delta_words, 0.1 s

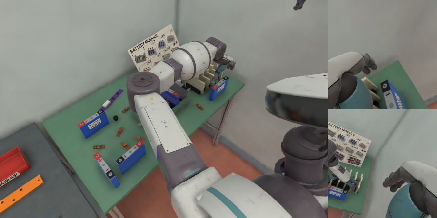R 576 304 760, 0 100 0, -50 0 87, 119, tips 21 -13 152, 30 130 154, 6 130 155. L 321 697 862, -1 100 0, -69 0 -72, 119, tips 22 37 138, 30 -152 138, 6 -153 139. Base. Camera 850, -1 75 66, 100 2 0

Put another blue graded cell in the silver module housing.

R left 1 tipaway 0t500500500 L right 6 down 13 away 2 cw 2t500500500i500500500m500500500 B500500500
